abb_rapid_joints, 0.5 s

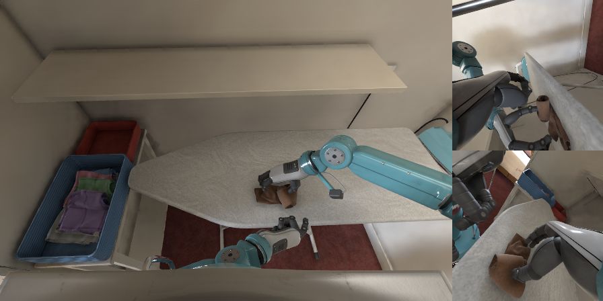R joints 40 49 -67 102 78 -51 -43, 367 -162 925, 0 -3 -100, 14 99 -3, 63, tips 15 8 124, 21 86 125, 4 86 125. L joints 4 7 -72 97 -41 -28 -16, 282 -159 938, 84 -20 -50, 15 98 -14, 0, tips 32 -78 94, 29 -110 121, 5 -40 64. Torso joints 456. Base. Head 0 54. Camera 101 0 1503, 58 0 -81, 0 -100 0
T_ROB_R: MoveAbsJ [39.9,49.1,-66.6,102.3,77.9,-51.0,-42.8], vmax, fine, tool0;
T_ROB_R: g_MoveTo 63.0;
T_ROB_R: Set_thumb [15.1,7.6,124.4];
T_ROB_R: Set_index [21.1,85.6,125.3];
T_ROB_R: Set_middle [4.1,85.6,125.2];
T_ROB_L: MoveAbsJ [4.3,6.7,-72.0,97.1,-40.6,-27.9,-16.4], vmax, fine, tool0;
T_ROB_L: g_MoveTo 0.0;
T_ROB_L: Set_thumb [32.4,-78.3,94.0];
T_ROB_L: Set_index [29.0,-109.9,121.2];
T_ROB_L: Set_middle [5.2,-40.4,64.2];
Set_torso [456.3];
Set_base [0.0,0.0,0.0];
Set_head [-0.1,54.4];

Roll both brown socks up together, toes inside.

T_ROB_R: MoveAbsJ [39.9,48.5,-66.2,102.0,79.1,-50.8,-43.9], vmax, fine, tool0;
T_ROB_R: g_MoveTo 64.5;
T_ROB_R: Set_thumb [15.1,5.2,124.4];
T_ROB_R: Set_index [21.1,88.2,125.3];
T_ROB_R: Set_middle [4.1,88.1,125.2];
T_ROB_L: Set_thumb [32.4,-78.4,94.0];
T_ROB_L: Set_index [28.7,-110.1,121.7];
T_ROB_L: Set_middle [5.3,-39.7,64.6];
Set_base [0.1,0.0,0.0];
